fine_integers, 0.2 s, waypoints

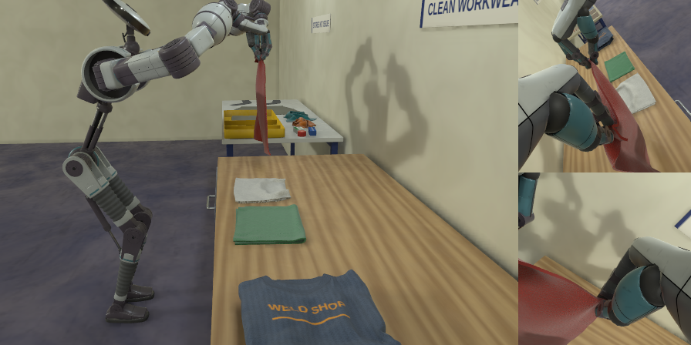R 717 -156 1340, 21 1 -98, 98 4 21, 0, tips 21 46 154, 26 64 155, 7 60 154. L 718 53 1342, 0 -3 -100, -5 100 -3, 0, tips 20 -49 154, 30 -69 155, 6 -66 156. Base. Camera 544 -2194 1417, 7 95 -29, 100 -8 0
71673,-15621,134019,20762,21576,2313,0,2094,4615,15411,2553,6412,15501,650,5963,15414,71820,5316,134176,730,-31384,489,0,2029,-4876,15393,2976,-6869,15486,614,-6616,15556,0,0,0

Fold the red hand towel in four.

71669,-15627,134007,20757,21583,2308,49,2446,7637,14252,2891,4330,14671,694,5209,15015,71848,5308,134209,747,-31376,543,0,2479,-7766,14230,2878,-5193,14738,672,-5531,14979,-2,20,1
